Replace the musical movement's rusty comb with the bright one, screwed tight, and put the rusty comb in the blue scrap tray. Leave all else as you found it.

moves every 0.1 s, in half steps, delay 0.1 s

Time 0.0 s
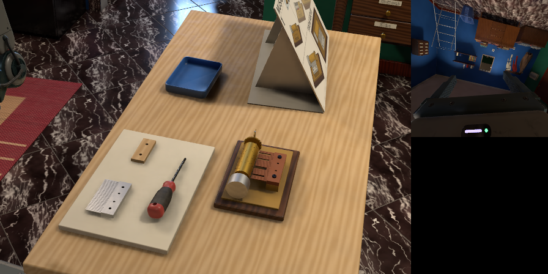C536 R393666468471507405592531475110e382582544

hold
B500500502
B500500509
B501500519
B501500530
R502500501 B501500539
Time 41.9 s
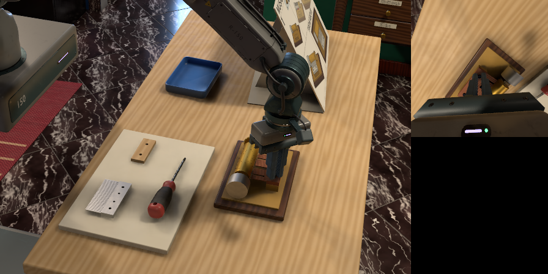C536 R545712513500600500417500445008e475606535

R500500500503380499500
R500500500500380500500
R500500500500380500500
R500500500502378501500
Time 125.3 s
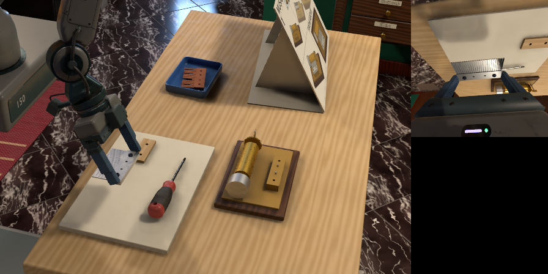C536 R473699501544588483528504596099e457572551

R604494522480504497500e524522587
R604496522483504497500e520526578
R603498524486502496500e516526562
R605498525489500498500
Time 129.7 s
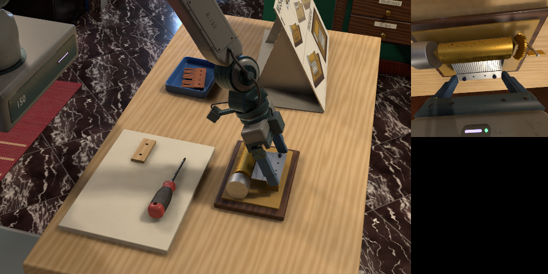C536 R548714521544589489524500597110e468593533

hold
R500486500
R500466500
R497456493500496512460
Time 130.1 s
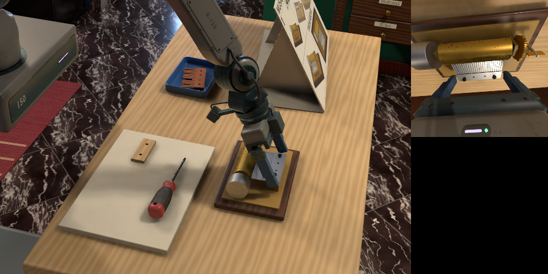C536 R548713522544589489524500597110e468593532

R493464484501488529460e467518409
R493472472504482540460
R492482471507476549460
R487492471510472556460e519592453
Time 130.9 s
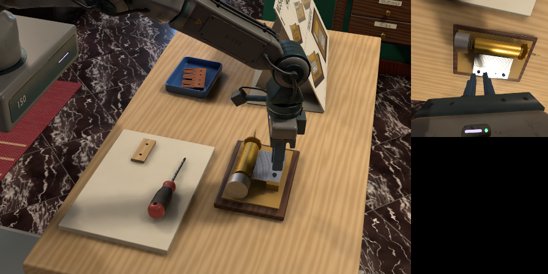C536 R545707514501600500501500600015e465611511

hold
hold
R500512500
R498524499
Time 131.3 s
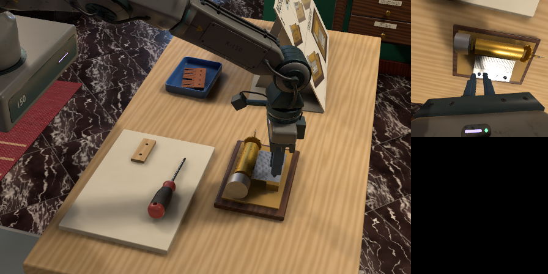C536 R545709513500600500501500600015e465613510

R498520499
hold
hold
R500500500500500500492
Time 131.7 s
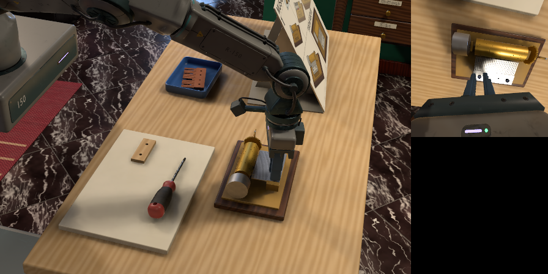C536 R545712513500600500501500600015e466615510

R500500500
hold
R500500500500500500497
R500500500500508500500
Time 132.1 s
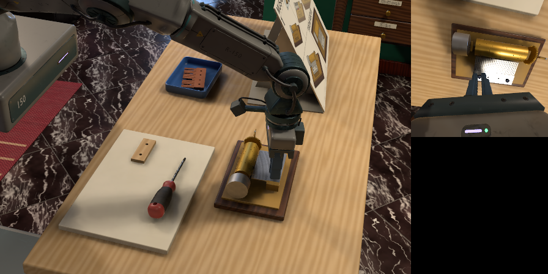C536 R545712513500600500501500600008e466615510

R500500500500550500500
R500500500500594500500
R500500500500616500500
R500500500500620500500
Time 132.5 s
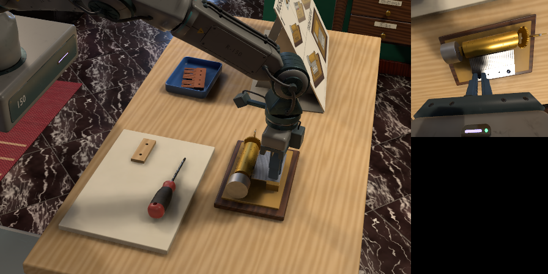C536 R545712513500600500545500589008e467613512

R500500500499620502500
R500500500497620501500
R500500500497622501500
R500500500499622502500
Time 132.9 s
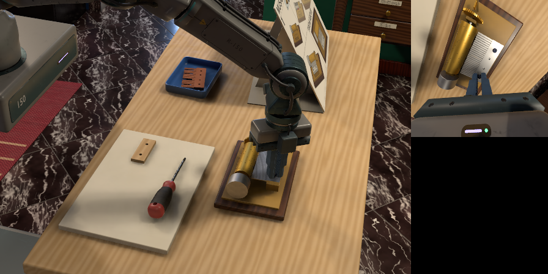C536 R545712513500600500598500520008e469610517

R500502500500620500500
R500502500497620501500
R500502500497620501500
R500502500499620502500
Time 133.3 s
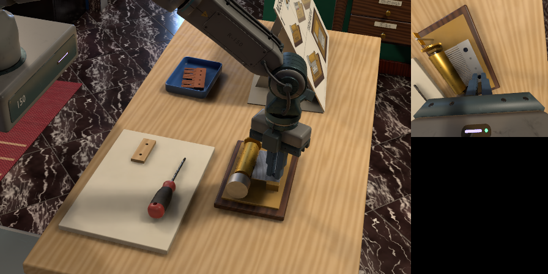C536 R545712513500600500577500436008e471607524

R500502500500620500500
R500502500498620499500
R500502500497620501500
R500502500499620502500
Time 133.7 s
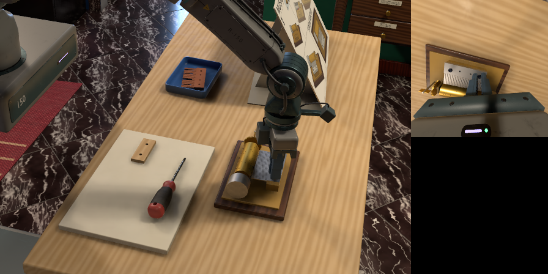C536 R545712513500600500499500400008e473606530

R500502500500620500500
R500502500498620499500e509500524
R500502500497620501500
R500502500500620500500
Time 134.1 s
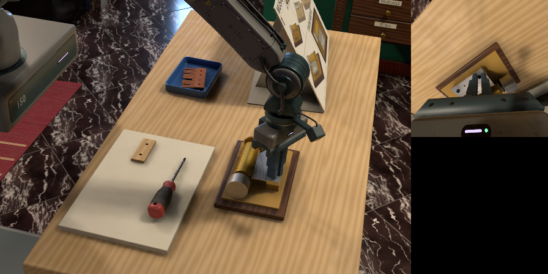C536 R545712513500600500421500438008e475606537

R500502500500620500500
R500502500498620499500
R500502500497620501500
R500502500499620502500
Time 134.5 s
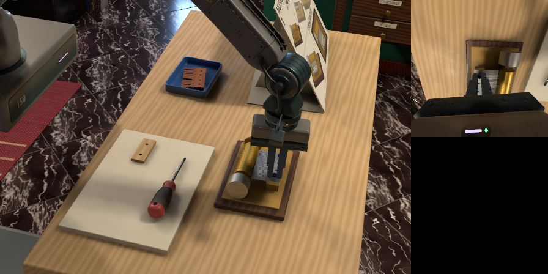C536 R545712513500600500403500523008e477606543

R500502500500620500500
R500502500498620499500
R500502500497620501500
R500502500497620501500
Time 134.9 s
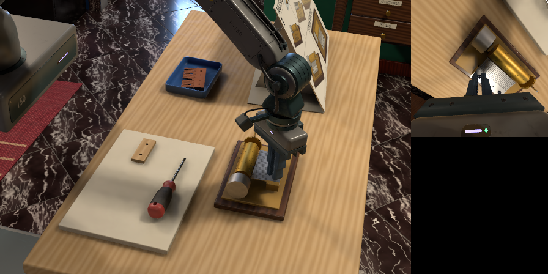C536 R545712513500600500457500590008e479609550

R500502500498620499500
R500502500498612499500
R500502500500572500500
hold
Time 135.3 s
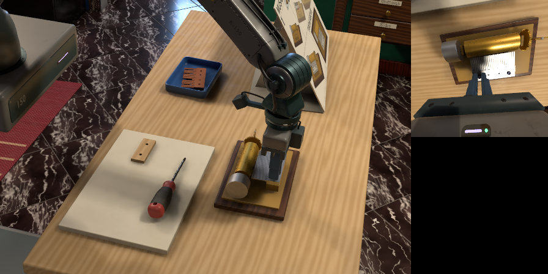C536 R545713514500600500537500593008e481611556

hold
hold
R500502500500450500505
R500502500500400500500
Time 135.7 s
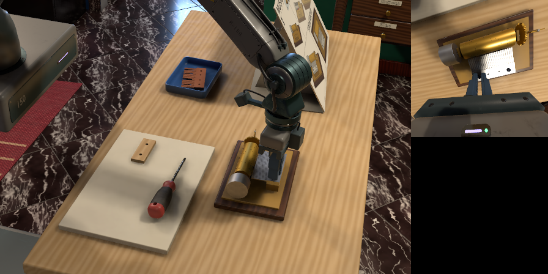C536 R545713514500600500538500592011e481612556

R499500497500380500500
R498498499500380500500
R500498500502380501500
R500498500502380501500
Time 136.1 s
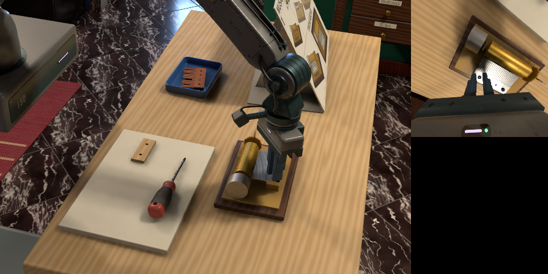C536 R545713514500600500453500588013e480609551

R500500500502380501500
R499500502500380500500
R500500500501380498500
R500498500502380501500
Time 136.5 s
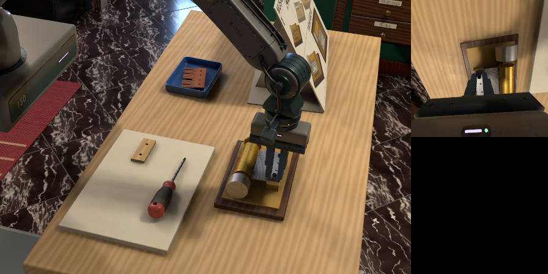C536 R545713514500600500402500519013e478607545

R500498500502380501500
R500500500502380501500
R500500500502380501500
R500500500502380501500
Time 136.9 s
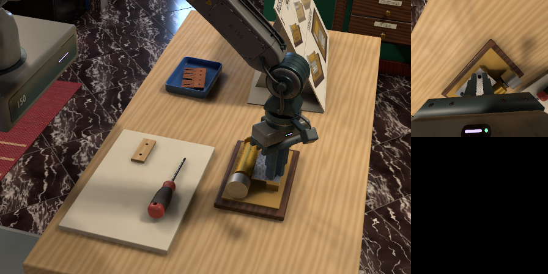C536 R545712513500600500423500436013e476606538

R500500500501380498500
R500500500501380498500
R500500500502380501500
R499500502502380501500
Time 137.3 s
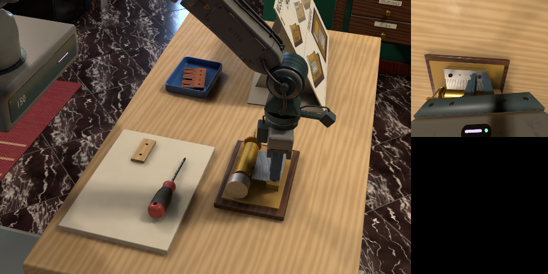C536 R545712513500600500502500400013e474606531

R500500500500380500500
R498498499500380500500
R500500500502380501500
R500500500502380501500
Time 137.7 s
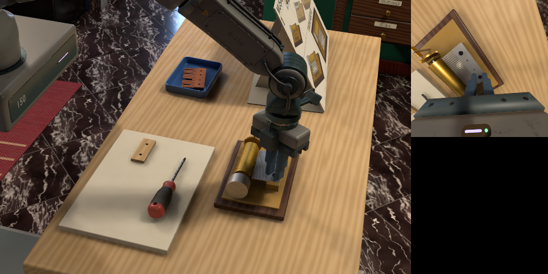C536 R545712513500600500579500439013e472607525

R500500500501380498500
R499500502501378498500
R500500500500378500500
R500500500502380501500
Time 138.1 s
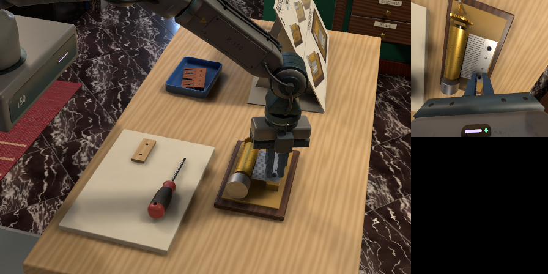C536 R545712514500600500597500524013e469609519

R500500500502380501500
R500498500503380499500
R500498500501380498500
R500500500500388500500
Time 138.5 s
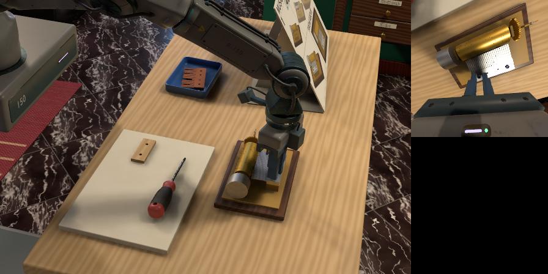C536 R545712513500600500542500591013e467613513

R500500500500430500500
R500500500500474500500
hold
hold
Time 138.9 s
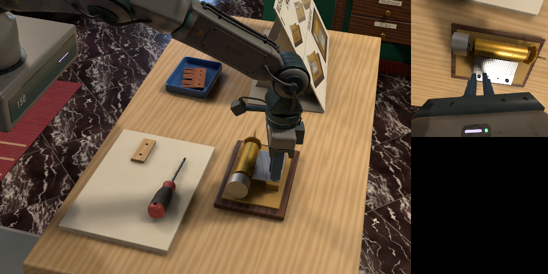C536 R545712513500600499500501600013e466614511

R499500502502502501494
hold
R500500500
hold
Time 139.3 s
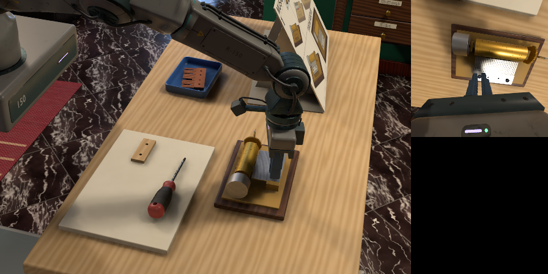C536 R545712513500600500501500600008e466615511

R500500500498508499500
R500500500498548499497
R500500500500594500500e504490512
R500500500500616500500
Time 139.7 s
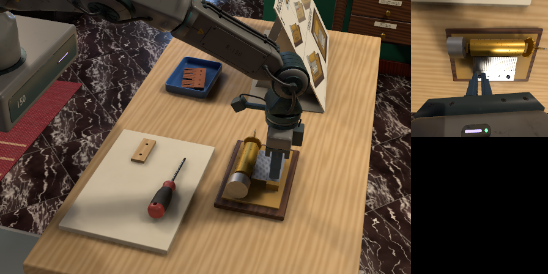C536 R545712513500600500525500597007e466614511

R500500500498620499500
R500500500497620501500
R500502500499620502500
R500502500500622500500
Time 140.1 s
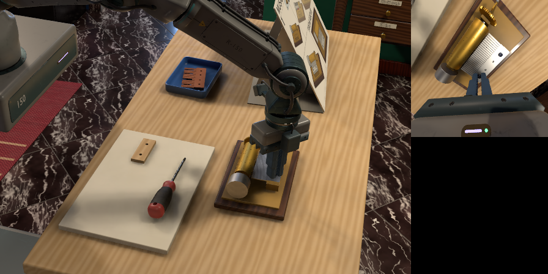C536 R545712513500600500591500542007e468610516

R500502500498622499500
R500502500499620502500
R500502500499620502500
R500502500499620502500
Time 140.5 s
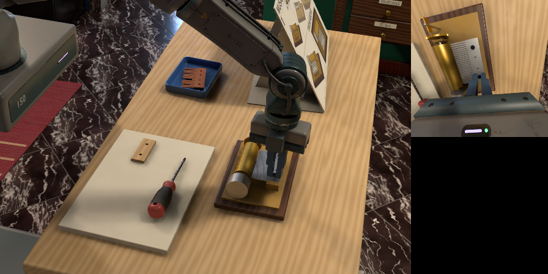C536 R545712514500600500589500455008e470608522

R500502500499620502500
R500502500497620501500
R500502500497620501500
R500502500500620500500
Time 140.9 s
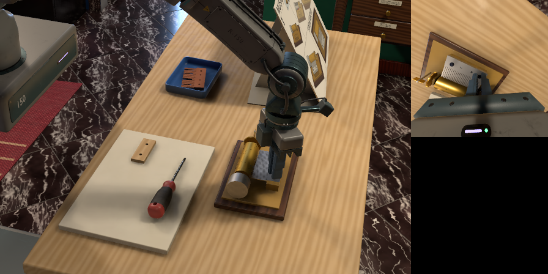C536 R545712514500600500521500402008e473606529

R500502500500620500500
R500502500497620501500
R499502502497620501500
R500502500500620500500
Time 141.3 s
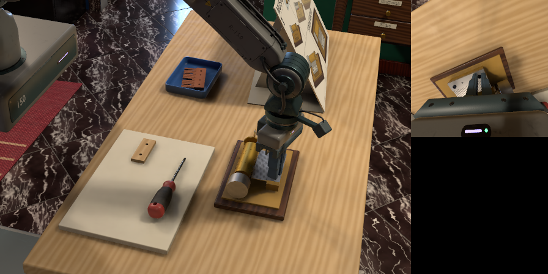C536 R545712514500600500437500422008e475606536

R500502500500620500500
R500500500498620499500e508502526
R500500500497620501500
R500500500500620500500
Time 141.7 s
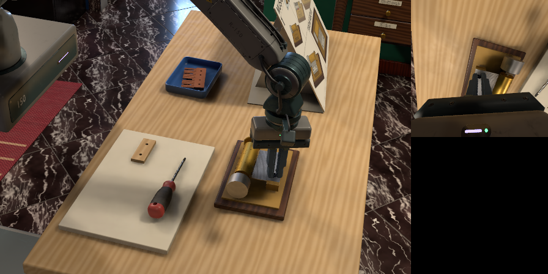C536 R545712514500600500400500501008e477606542

R500500500498620499500
R500500500498620499500
R500500500498620499500
R500500500500620500500
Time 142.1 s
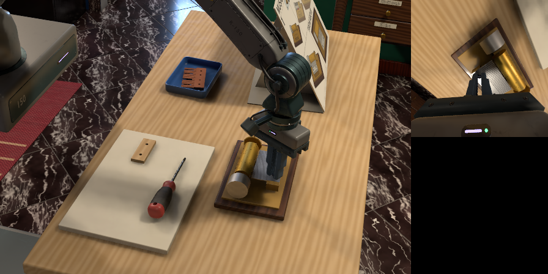C536 R545712514500600500438500578008e479608548

R500500500499620502500
R500500500497620501500
R500500500498612499500
R500500500498572499500
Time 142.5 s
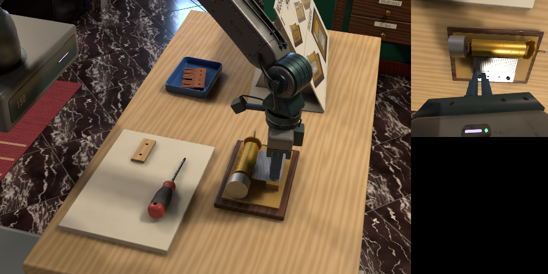C536 R545712514500600500521500598007e481611554

hold
hold
R500500500500500500500
hold
R500500500500492500506
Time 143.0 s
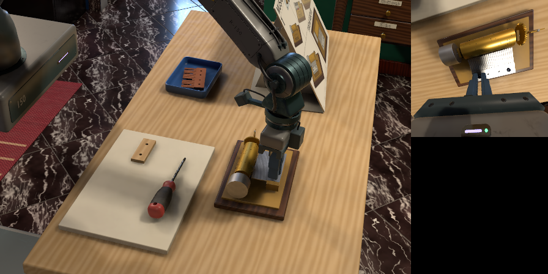C536 R545712514500600500542500591007e481612556

R500500500500450500500
R501500498500406500500
R500500500502384501500
R500500500502380501500
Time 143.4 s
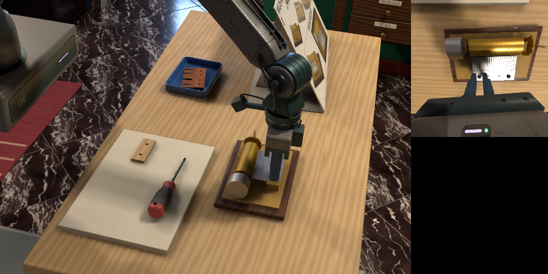C536 R545713514500600500508500600013e481611554

R498500499500378500500
R498500499500378500500
R500498500502380501500
R500500500502380501500
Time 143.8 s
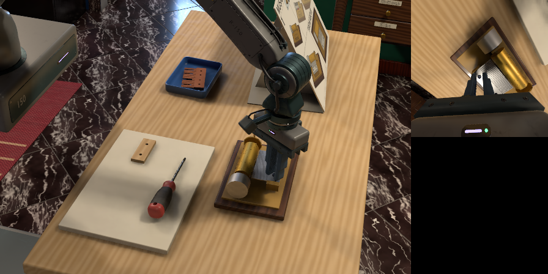C536 R545713514500600499427501568013e479608548

R500500500502380501500
R500500500502380501500
R500498500503380499500
R500500500503380499500
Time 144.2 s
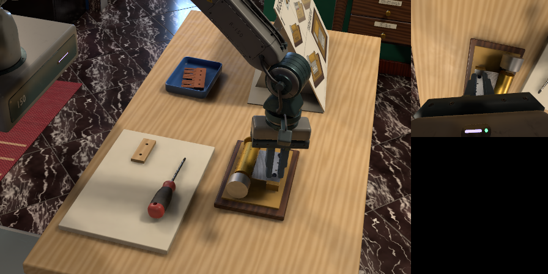C536 R545713514500600500401500486013e477606542

R500500500502380501500
R500500500500380500500
R500500500500380500500
R498500499502380501500
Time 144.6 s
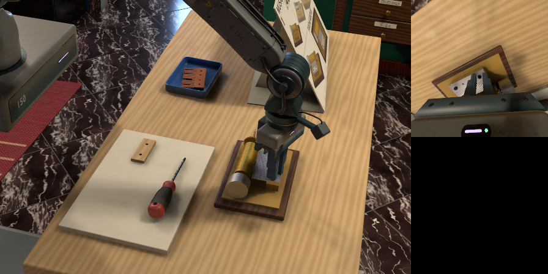C536 R545712514500600500449500414013e475606535

R497500501502380501500
R500500500502380501500
R500500500500380500500
R500500500501380498500
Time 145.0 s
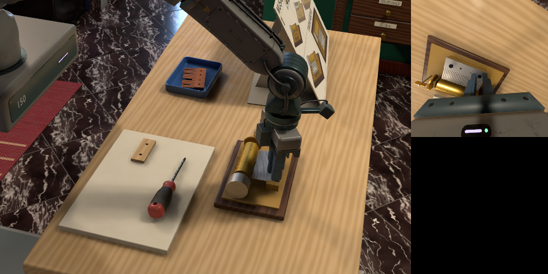C536 R545712514500600500535500406013e473606528

R500500500503380499500
R500500500502380501500
R500500500500380500500
R500500500501380498500
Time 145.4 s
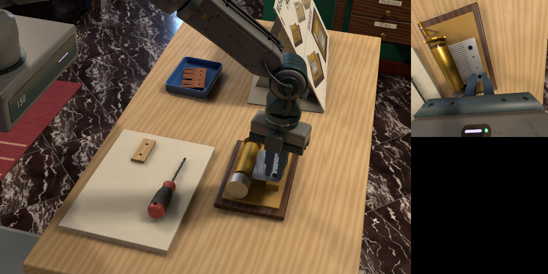C536 R545712513500600500595500469013e470608521

R498498499501380498500
R500500500500380500500
R502500501500380500500
R499500502502380501500
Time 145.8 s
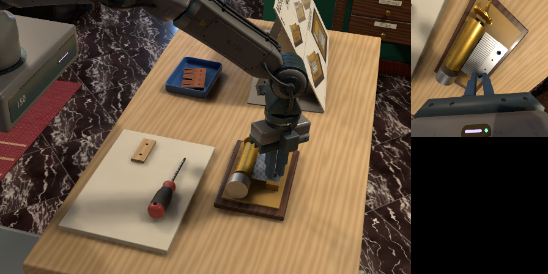C536 R545712513500600500584500554013e468611516

R498500499502380501500
R500500500500388500500
R501500498501430498500
R500500500500474500500
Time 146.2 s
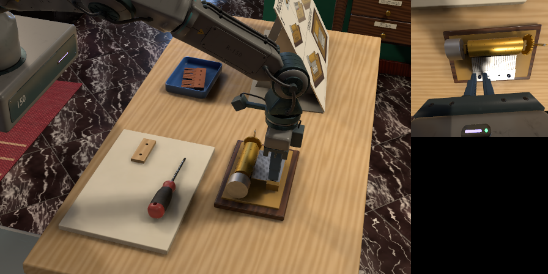C536 R545712513500600500512500599013e466614511

R500500500500496500500
hold
R500500500500500500494
hold
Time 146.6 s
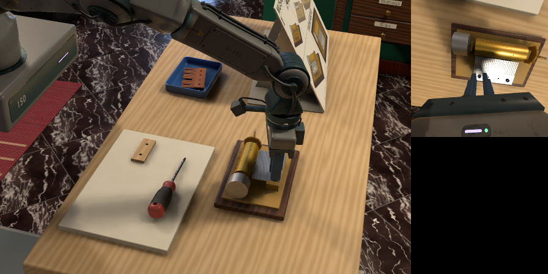C536 R545712513500600500501500600013e466614511

hold
R498500499502500501497
hold
hold
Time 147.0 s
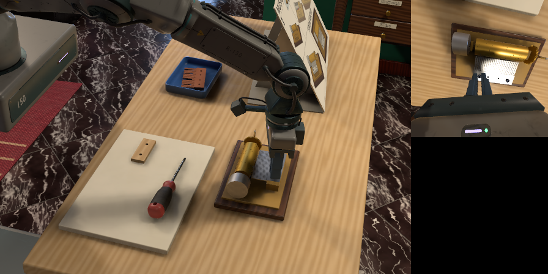C536 R545712513500600500500500600008e466615511

R500500500500510500500
R499500502500550500500
R499500502498594499500e504488512
R499500502498616499500
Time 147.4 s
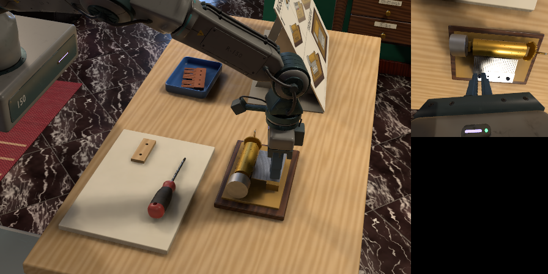C536 R545712513500600500516500599008e466614511

R499500502500620500500
R499500502499620502500
R499500502499620502500
R499500502499622502500
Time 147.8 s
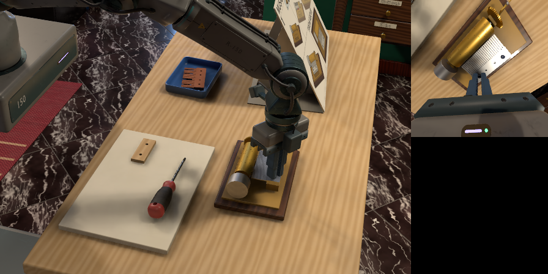C536 R545712513500600500586500552008e468611516

R499500502500622500500
R500500500500620500500
R500500500499620502500
R500500500499620502500
